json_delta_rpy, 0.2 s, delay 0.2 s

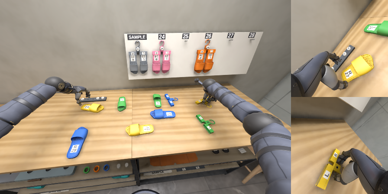R 693 -492 20, 0 0 -100, 42 -91 0, 39, tips 15 20 124, 24 73 125, 6 74 125, -10 40 67, -21 39 59. L 654 421 89, 2 10 -99, -98 19 0, 68, tips 15 -5 124, 23 -89 126, 6 -88 125, -10 -40 66, -21 -39 60. Base. Head -1 40. Camera 136 -2 541, 77 -1 -64, -2 -100 0

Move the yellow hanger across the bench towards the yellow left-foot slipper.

{"right": {"grip": 0.39, "thumb": {"thumb_x": 0.0, "thumb_y": 2.3, "thumb_z": 0.1}, "index": {"index_x": 0.0, "index_y": -2.0, "index_z": 0.0}, "middle": {"middle_x": 0.0, "middle_y": -1.8, "middle_z": 0.3}}, "left": {"grip": 0.72}}
